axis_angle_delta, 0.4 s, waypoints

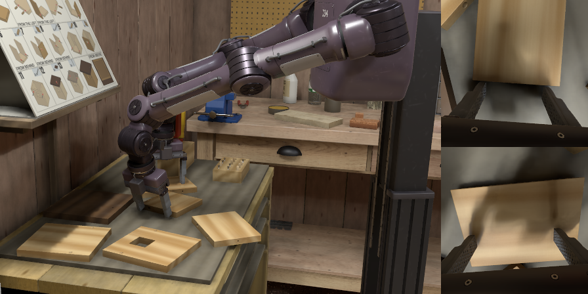R 517 -228 40, 0 1 -100, -97 -26 0, 110. L 546 -34 30, -22 -25 -94, -77 63 1, 80. Base. Camera 569 1449 595, -13 -96 -26, -99 12 2

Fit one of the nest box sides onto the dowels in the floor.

right position: -2.7 -1.1 -1.0; rotation: 0.01 0.00 -1.00 16.9
left position: 0.1 -0.1 -0.1; rotation: 0.60 0.79 -0.12 0.1
base: 0.0 0.0 0.0
